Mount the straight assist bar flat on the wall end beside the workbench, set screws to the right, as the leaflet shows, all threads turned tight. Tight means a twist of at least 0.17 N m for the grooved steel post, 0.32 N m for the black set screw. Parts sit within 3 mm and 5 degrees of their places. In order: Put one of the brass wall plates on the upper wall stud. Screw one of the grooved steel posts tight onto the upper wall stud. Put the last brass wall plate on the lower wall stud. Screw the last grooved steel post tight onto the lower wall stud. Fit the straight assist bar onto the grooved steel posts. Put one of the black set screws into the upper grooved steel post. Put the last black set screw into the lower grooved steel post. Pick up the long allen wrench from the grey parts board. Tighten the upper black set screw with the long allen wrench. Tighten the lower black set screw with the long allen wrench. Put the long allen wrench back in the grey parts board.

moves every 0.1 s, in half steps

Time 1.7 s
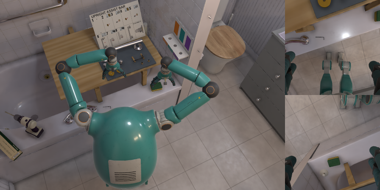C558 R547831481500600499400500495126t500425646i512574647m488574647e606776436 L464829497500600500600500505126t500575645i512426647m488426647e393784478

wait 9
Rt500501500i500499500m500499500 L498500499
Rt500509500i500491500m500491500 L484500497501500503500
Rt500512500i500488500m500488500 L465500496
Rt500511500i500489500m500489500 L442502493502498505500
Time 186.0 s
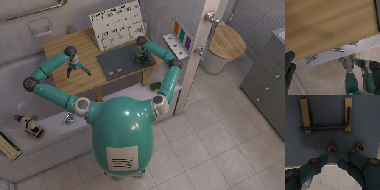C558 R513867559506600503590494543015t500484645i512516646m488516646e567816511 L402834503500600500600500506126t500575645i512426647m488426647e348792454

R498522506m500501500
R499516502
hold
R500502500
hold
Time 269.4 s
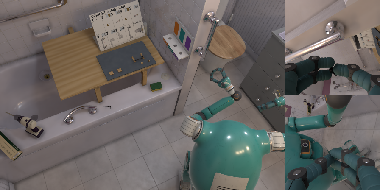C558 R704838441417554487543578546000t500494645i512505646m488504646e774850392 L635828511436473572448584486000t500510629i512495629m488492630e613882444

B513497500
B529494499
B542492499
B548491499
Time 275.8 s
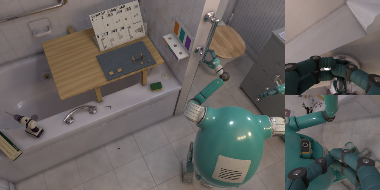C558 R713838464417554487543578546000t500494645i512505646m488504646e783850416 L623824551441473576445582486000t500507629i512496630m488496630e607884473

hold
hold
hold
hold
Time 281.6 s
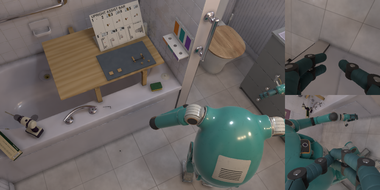C558 R713838464417554487543578546000t500494645i512505646m488504646e783850416 L601957490507596525426522437021t500520645i512481646m488481646e536881435

L452540454457496510500
L457528462464494509500
L470516474475494507500
L480510485485498505500
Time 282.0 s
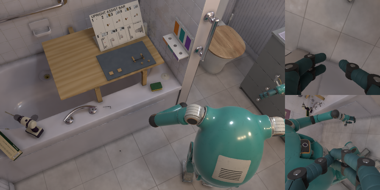C558 R713838464417554487543578546000t500494645i512505646m488504646e783850416 L593963482501600503427502432022t500520645i512481647m488481647e535880438

L490504492492500503500
hold
hold
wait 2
B500502501
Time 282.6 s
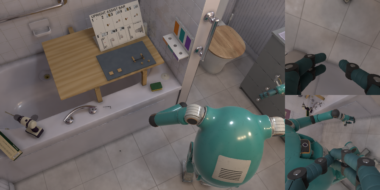C558 R713838464417554487543578546000t500494645i512505646m488504646e783850416 L592963481500600500427500432022t500520645i512481647m488481647e535879439

B499505502
B499508504
B498512506
B497515508
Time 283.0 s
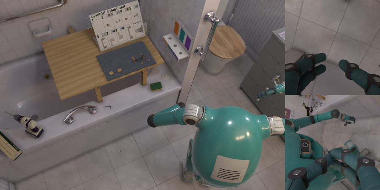C558 R709838465417554486542578547000t500494645i512505646m488504646e780850417 L588963481500600500428500431022t500520645i512481647m488481647e531879438

B497518510
B497521511
B496524512
B496527514
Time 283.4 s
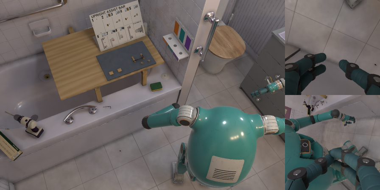C558 R699838467417554484541578548000t500494645i512505646m488504646e770850422 L578963479500600500430500429022t500520645i512481647m488481647e521879434

B495529516
B495531517
B494533517
B494535518
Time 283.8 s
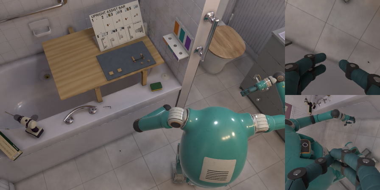C558 R680838470418554479538578550000t500494645i512505646m488504646e754850428 L558963475500600500434500425022t500520645i512481647m488481647e505879428

B494537519
B494538520
B494538520
B493538520
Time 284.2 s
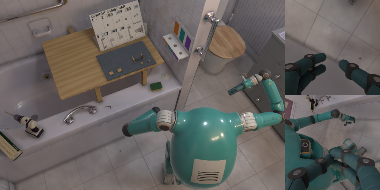C558 R659838472420554474535578552000t500494645i512505646m488504646e736850434 L536963470500600500438500421022t500520645i512481647m488481647e487879419

B493539520
B493539520
B493539520
B494538520
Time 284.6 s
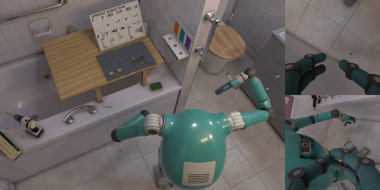C558 R637838472421554469532578554000t500494645i512505646m488504646e716850439 L515963463500600500443500418022t500520645i512481647m488481647e468879409

B494537520
B494536519
B494534518
B495532517
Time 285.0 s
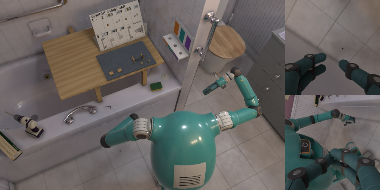C558 R616838471423554465529578556000t500494645i512505646m488504646e697850443 L495963455500600500448500415022t500520645i512481647m488481647e452879399

B495530516
B495528515
B496526513
B496523512
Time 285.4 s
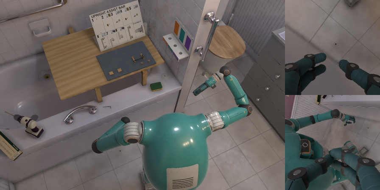C558 R600838470425554462526578557000t500494645i512505646m488504646e682850446 L480963448500600500452500412022t500520645i512481647m488481647e439879390

B497520510
B497517509
B498513507
B498510505
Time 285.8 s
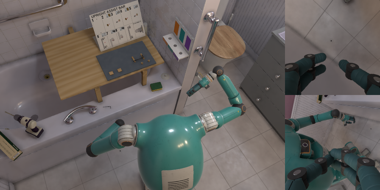C558 R590838468426554459525578558000t500494645i512505646m488504646e673850447 L470963444500600500454500411022t500520645i512481647m488481647e432879384

B499507504
hold
hold
hold
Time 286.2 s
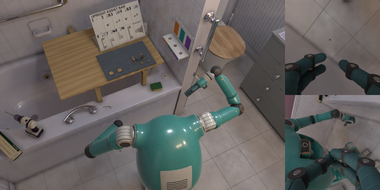C558 R588838468426554459524578558000t500494645i512505646m488504646e671850447 L468963442500600500455500411022t500520645i512481647m488481647e430879383

hold
hold
hold
R500506500 L501506498
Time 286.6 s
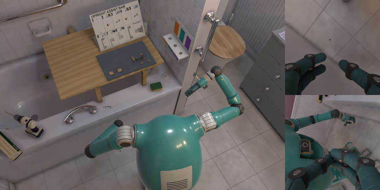C558 R588838468426554459524578558000t500494645i512505646m488504646e671850447 L468963442500600500455500411022t500520645i512481647m488481647e430879383

R500514500e497518503 L501514498e501514498
R500522500e496530505 L501522498e501524498
R500528500e495538507 L501528498e501532498
R500536500e496542505 L500534500500500500500e500536500
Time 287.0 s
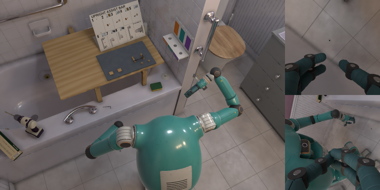C558 R588842468426554459524578558000t500494645i512505646m488504646e670856447 L469967442500600500455500411022t500520645i512481647m488481647e430884383

R500544500498500499500e497548503 L498544499e502542501
R499550502e497552501 L498550499e504544502
R499550502e496552500 L500550500e504544502
R500546500e498550499 L502546501e504542502
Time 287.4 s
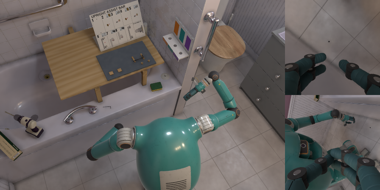C558 R588854468426553459525578557000t500494645i512505646m488504646e669867448 L469978442500600500455500411022t500520645i512481647m488481647e431893383

R500542500e497546501 L500542500500500500500e502540501
R500538500e499542502 L500538500e500538500
R500538500e499542502 L500538500e500538500
R500538500e499542502 L499538502e499538502
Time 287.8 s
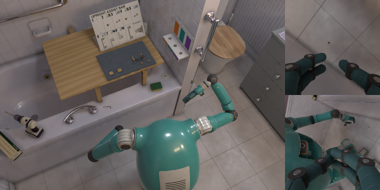C558 R588863468426554459525578557000t500494645i512505646m488504646e669876448 L469987442500600500455499411022t500520645i512481647m488481647e431902383

R500538500e500542504 L500538500e499538502
R500540500e498544504 L500540500e499540502
R500542500e498544504 L500540500e500540500
R499540502e498544504 L500538500e499540502
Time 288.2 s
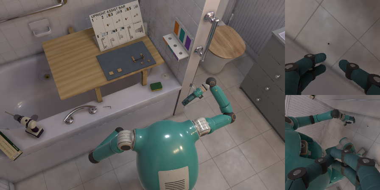C558 R588871468426554459525578557000t500494645i512505646m488504646e669886449 L469996442500600500455500411022t500520645i512481647m488481647e431910383

R499538502e500544506 L500538500e497540501
R500542500e500548506 L500544500e499542502
R500542500e500548506 L500544500e499544502
R500540500e500546506 L500540500e497542503
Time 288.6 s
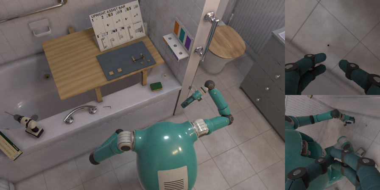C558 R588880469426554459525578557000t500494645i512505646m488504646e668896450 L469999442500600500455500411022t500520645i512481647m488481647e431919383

R502542501e500548506 L500540500e497542503
R502542501e499548508 L500540500e497544503
R500542500e498550510 L500540500e497544501
R498542499e498550510 L500542500e497544501
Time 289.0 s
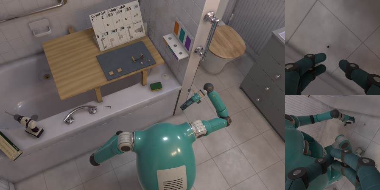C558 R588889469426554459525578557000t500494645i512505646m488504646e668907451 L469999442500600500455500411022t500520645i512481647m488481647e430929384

R500542500e499550508 L500542500e497544503
R500540500e498550510 L499540502e497544503
R500540500e498550510 L499540502e497544503
R500542500e498550510 L500542500e497544503
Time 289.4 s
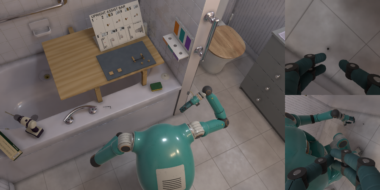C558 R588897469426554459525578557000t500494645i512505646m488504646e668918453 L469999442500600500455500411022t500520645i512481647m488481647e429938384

R500540500e498550510 L500540500e497544501
R501538498e498550510 L499538502e497542501
R501540498e496552509 L499540502e497542501
R500540500e496550509 L501540503e497540501
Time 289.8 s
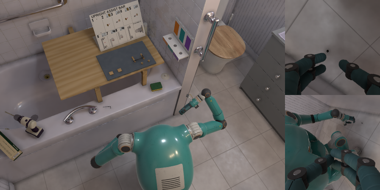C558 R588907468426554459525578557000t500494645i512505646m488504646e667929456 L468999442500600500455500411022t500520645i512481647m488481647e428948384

R500534500e495544511 L501534503e497536501
R501526498502500501500e497538512 L499526502e496532498
R501518498e496528509 L500518500e499522497
R501510498e493518506 L500510500
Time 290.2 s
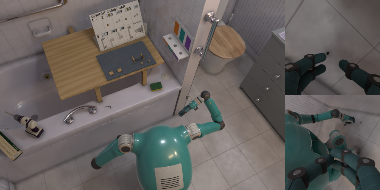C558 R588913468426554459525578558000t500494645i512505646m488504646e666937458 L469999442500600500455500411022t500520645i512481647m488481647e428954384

L500504500502500501500
hold
hold
L500502500
hold
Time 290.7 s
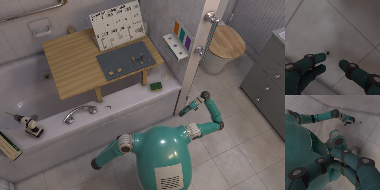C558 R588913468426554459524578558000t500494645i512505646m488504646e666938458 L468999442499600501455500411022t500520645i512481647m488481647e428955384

L500510500
L499530502
L498552506
L499570508498502499500
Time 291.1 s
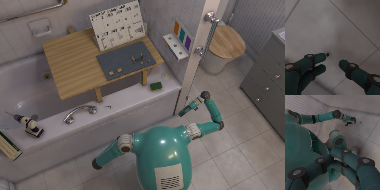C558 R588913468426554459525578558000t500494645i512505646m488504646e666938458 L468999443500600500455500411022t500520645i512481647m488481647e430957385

L499578508
L498578506
L498568506
L498554506
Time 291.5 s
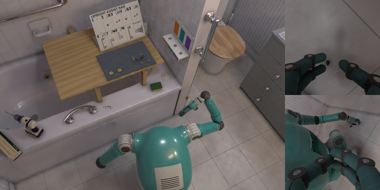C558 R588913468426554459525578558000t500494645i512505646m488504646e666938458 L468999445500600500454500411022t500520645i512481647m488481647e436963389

L498542504
L497536501
L498532499
L498530499
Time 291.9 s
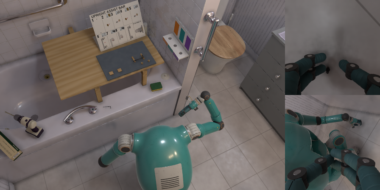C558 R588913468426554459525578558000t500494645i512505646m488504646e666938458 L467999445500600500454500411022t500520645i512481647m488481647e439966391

L498522499
L494510500
L489504500
L489500500
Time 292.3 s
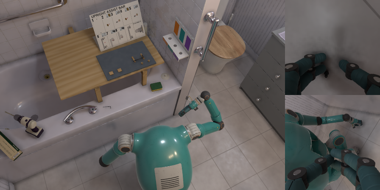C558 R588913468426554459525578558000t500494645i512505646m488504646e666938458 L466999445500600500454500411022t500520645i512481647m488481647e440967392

L489500500
L492500499
L492500499
L492500499
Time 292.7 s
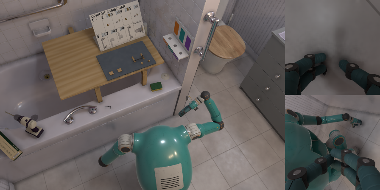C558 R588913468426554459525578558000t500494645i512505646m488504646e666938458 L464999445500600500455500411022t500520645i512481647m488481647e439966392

L492500499
L494500500
L494500500
L496500500
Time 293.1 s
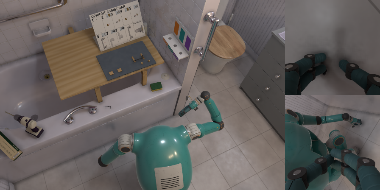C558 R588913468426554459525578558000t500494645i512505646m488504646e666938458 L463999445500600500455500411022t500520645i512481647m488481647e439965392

L497492501
L500474504
L504464510
L503468519
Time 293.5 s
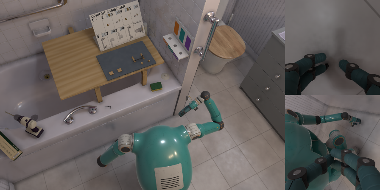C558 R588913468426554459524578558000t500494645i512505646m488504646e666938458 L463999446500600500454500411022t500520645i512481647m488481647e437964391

L501478518
L500488511
hold
hold
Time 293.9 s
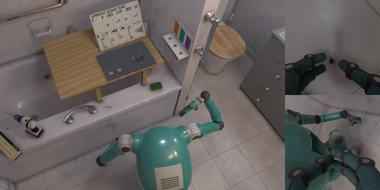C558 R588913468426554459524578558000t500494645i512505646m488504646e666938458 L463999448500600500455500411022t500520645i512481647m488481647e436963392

L504516491
L510530482
L507532483
L501528492
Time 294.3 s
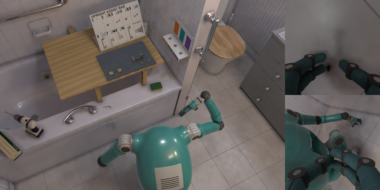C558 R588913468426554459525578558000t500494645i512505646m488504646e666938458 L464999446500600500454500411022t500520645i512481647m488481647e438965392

L497524497
L496522498
L496514500
L494506500
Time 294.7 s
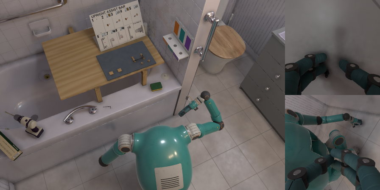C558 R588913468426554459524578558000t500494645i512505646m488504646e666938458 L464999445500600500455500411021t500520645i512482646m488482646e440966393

L490502498
L488502497
L490500498
L488498497500500500500m500499500
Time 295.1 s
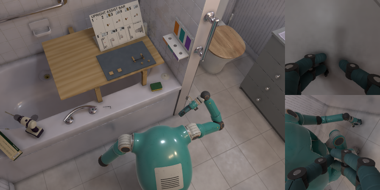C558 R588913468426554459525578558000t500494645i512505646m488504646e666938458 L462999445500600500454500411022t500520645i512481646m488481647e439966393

L490496498m500499500
L492494499
L494494500
L494494500m500501500
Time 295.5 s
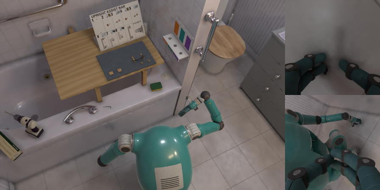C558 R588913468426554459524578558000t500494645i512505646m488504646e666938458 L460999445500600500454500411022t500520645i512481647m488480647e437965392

L493496501
L494494500
L498484504
L505474509
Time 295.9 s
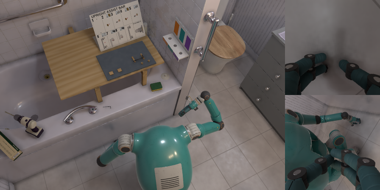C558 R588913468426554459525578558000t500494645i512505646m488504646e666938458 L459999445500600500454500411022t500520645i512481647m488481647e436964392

L506474516
L505482519
L503492514
hold
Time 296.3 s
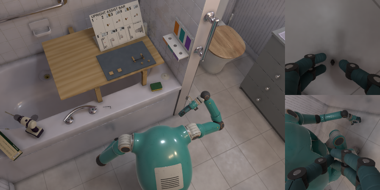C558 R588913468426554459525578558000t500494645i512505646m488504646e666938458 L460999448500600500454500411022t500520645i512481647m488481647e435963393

hold
L494510504
L489518506
L488520504
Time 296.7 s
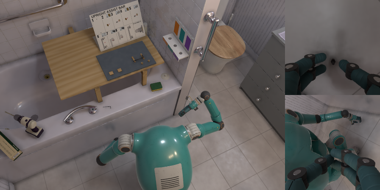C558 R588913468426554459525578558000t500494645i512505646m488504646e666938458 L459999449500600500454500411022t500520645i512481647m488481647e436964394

L493518501
L496518500
L497516501
hold
